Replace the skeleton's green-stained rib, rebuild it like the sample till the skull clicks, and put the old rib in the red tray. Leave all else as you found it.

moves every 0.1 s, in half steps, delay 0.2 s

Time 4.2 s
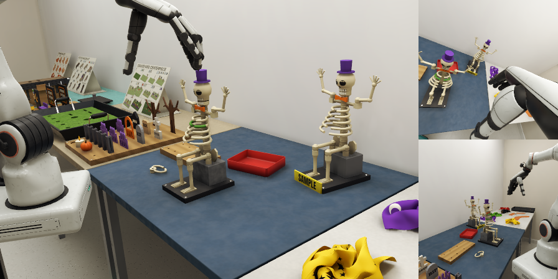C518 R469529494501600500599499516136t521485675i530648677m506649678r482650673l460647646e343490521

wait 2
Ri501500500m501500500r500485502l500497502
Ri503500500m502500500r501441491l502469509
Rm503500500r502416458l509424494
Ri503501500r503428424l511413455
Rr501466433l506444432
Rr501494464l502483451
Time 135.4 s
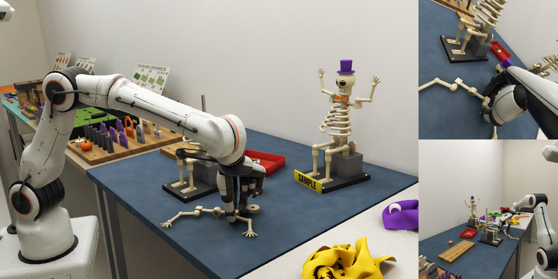C518 R509631491500600500534500594033t522539677i534593678m509593678r486561579l468560572e409541495

Rt500499500i500502500m500502500r499500504l500500504
R499496499r500498505l501498505
R499492499r500497510l502497508
R497484500r500499506l501498504
R499470501r500501505l502497505
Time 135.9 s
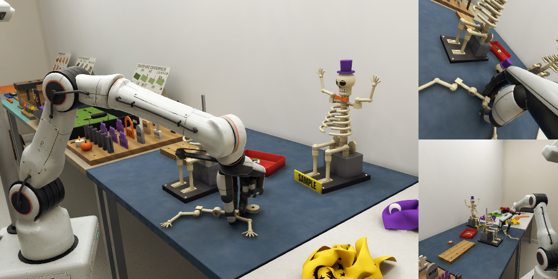C518 R509630491500600500534500594036t521537677i534595678m509595678r486560584l468558576e409541495

R496462502503500497500r500500503l501498504
R483464506511500497500r500500503
R473472508520498494500r500499502l500500502
R469486510525498491500r500499502l500501502
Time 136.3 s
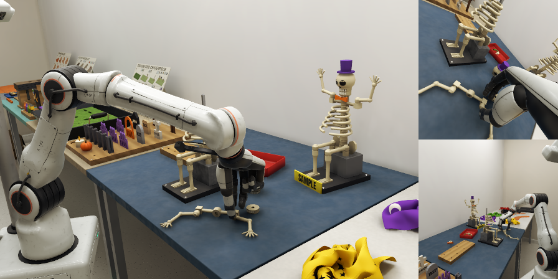C518 R507623492501600504534496594036t521537677i534595678m509595678r486559591l470555583e407539495

R469494510528500490500
R469496510528500493500
R469496510529500492500
R469496510529500492500
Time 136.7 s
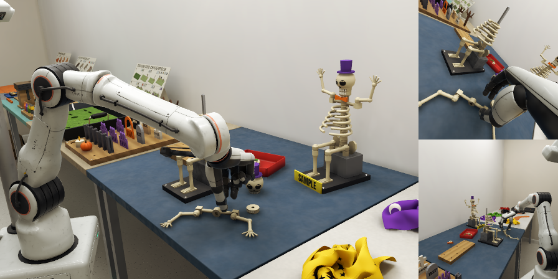C518 R502621495508598521532478592036t521537677i534595678m509595678r486558593l469555585e402537493

R473496508525500493500
R485498505
hold
hold
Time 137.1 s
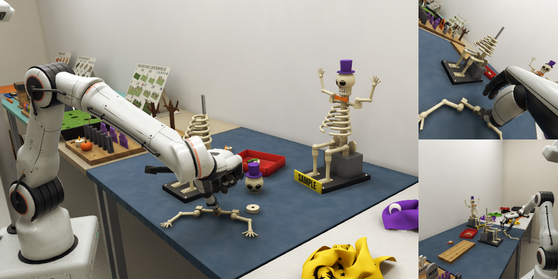C518 R497620497515591539530459586036t521537677i534595678m509595678r486558593l469556585e400537492

R499500501501500501500
hold
hold
R499504499t500501500i500498500m500498500
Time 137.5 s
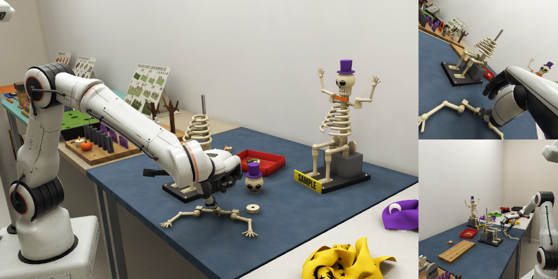C518 R497620497514591540530458586036t521537677i534595678m509595678r486558593l469556585e400537491

R499512499t500505500i500494500m500495500
R499518499m500495500
R499520501t500505500m500496500
R499522501t500501500m500499500
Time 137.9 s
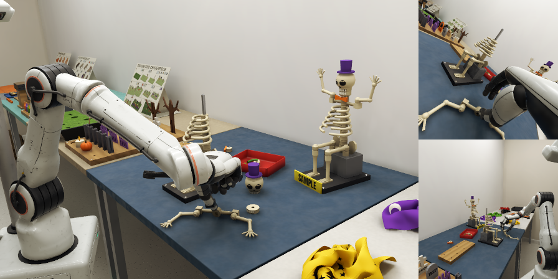C518 R497623497514591540530458586028t521541677i534590678m509591678r486558593l469556585e401538491

R499520501t500504499i499497499m500497499r500500499l501500498
R497516500t499500500i500499500m500499500r500500501l501500500
R497512500t500503499i499498499m500498499r500500499l501500499
R497508500t500506499i500497499m500497499r500500496l500501497
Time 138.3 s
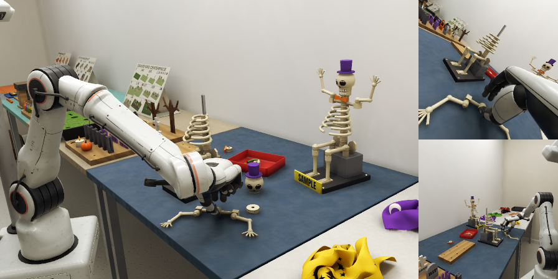C518 R497627497514591540530458586022t521544676i533587678m509588678r486558593l470556584e403539490

R500506500t500501500i500501500m500501500r500500501l500500501
Rt500499501m500501501
Rr500500503l500500502
Rt500497501
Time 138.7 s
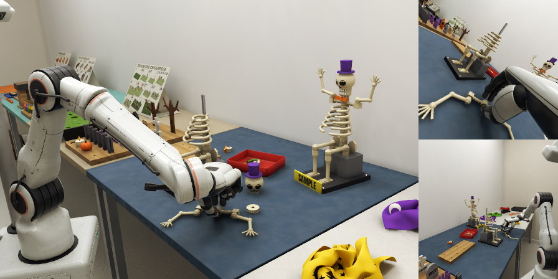C518 R497629497514591540531458585019t521547676i534587677m509587677r486557592l470556583e403539490

R497500500
Rt500497501l501500500
hold
Rt500501501i500498501m500497500
R499498501497500500500t500504500i500496500m500494500
R500498503493500502500t500504500i500495500
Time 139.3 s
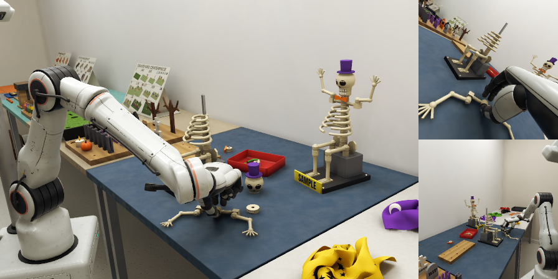C518 R497629497514591539531458586021t521546676i534588678m509588678r486557594l470556584e403539490

R499500501t500505500i500494500m500494500
R497500497t499500500i500495500m500499500
Rt500501500i500499500m500498500
Rt500505498i499498498m499497498r500500499l500500499
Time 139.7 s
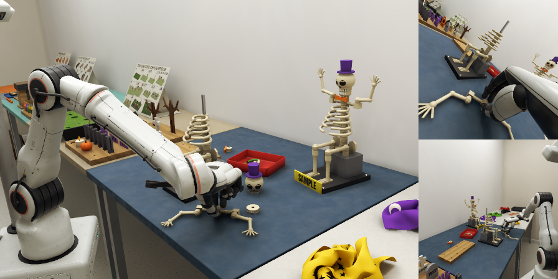C518 R497629497513592537531461587012t521550677i534583679m509583679r486557594l470556584e403538491

Rt501510497i499497498m499495497r500500496l500500496
R499500499t501512496i499495498m499494497
Rr500500496l501501496
Rt501510497i499494498r500500496l501501496
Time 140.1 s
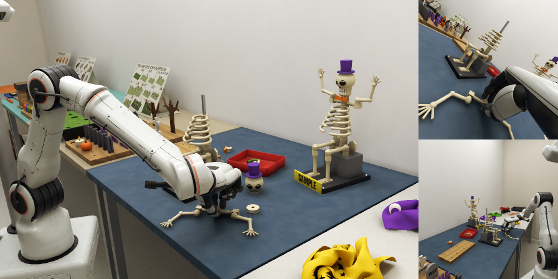C518 R496629497513592537531461587010t521551676i534583678m509582678r486557591l470556581e403539490

Rr499500496
Rr499501496l500501497
Rr500501496l500501497
hold
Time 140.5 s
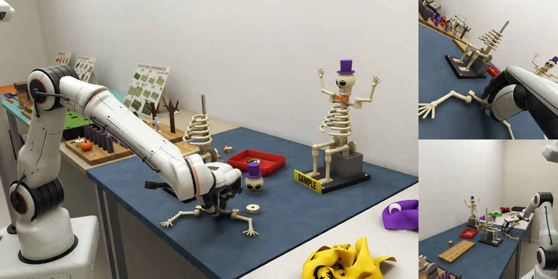C518 R497629497513592537531461587009t522552676i534583678m508581677r486557586l470557577e403539490

Rr500501496l500501497
hold
R497498497
R497498497499500501500r499502498l500501499
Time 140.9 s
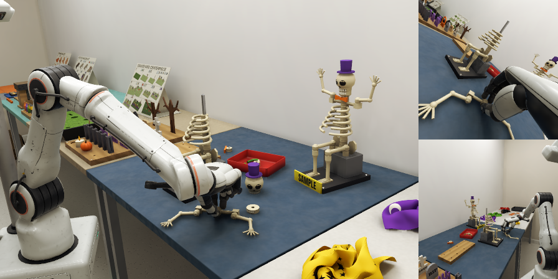C518 R497629497513592537531461587009t522552676i534583678m508581677r486558582l469559574e403539490

R499498499496500502500
R499498504490500502500
R499496507485500505500
R502496510479500508500
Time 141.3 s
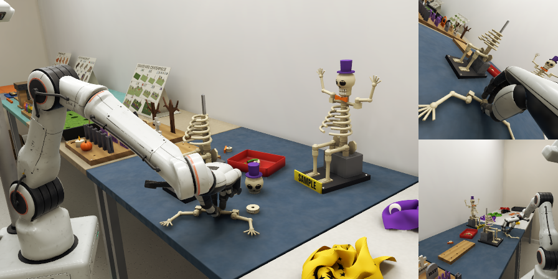C518 R496629496512593534531464588008t522552676i534583678m508580677r485560580l469560573e402538491

R503496511475500509500t500509497m501498499r500501499
R503496511473500508500
R502496510473500508500
R502496510475500507500
